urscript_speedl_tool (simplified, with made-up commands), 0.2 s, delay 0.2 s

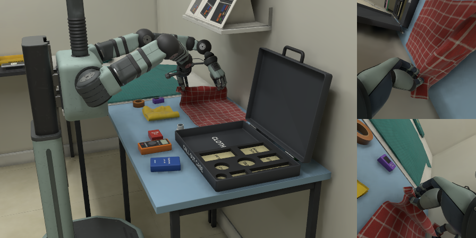R 6 603 1901, 15 98 15, -22 -11 97, 0, tips 13 35 103, 18 47 105, 4 47 105, -10 42 103. L 174 612 1933, 19 96 22, -44 -12 89, 0, tips 14 -35 103, 18 -48 105, 3 -47 105, -11 -44 102. Base. Camera 1484, -1 37 93, 100 2 0

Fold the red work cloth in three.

right: speedl(in_tool([-0.004, -0.045, 0.009, -0.12, 0.00, -0.04]), a=5)
right: rq_move(255)
right: set_thumb([0.000, 0.000, 0.000])
right: set_index([0.000, 0.000, 0.000])
right: set_middle([0.000, 0.000, 0.000])
right: set_ring([0.000, 0.000, 0.000])
left: speedl(in_tool([0.004, -0.038, 0.005, -0.07, -0.03, 0.04]), a=5)
left: rq_move(255)
left: set_thumb([0.000, 0.000, 0.000])
left: set_index([0.000, 0.000, 0.000])
left: set_middle([0.000, 0.000, 0.000])
left: set_ring([0.000, 0.000, 0.000])
set_base([0.000, 0.000, 0.00])
